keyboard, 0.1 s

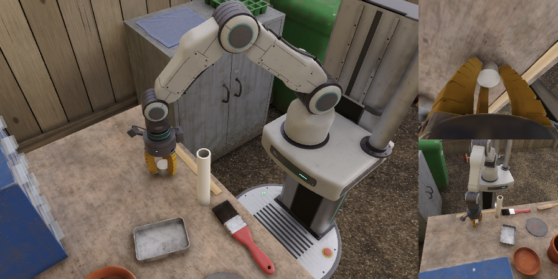R -131 740 616, 0 100 0, 9 0 100, 38. Camera 752, 1 71 71, 100 -1 0

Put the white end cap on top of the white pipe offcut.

> w1 x36
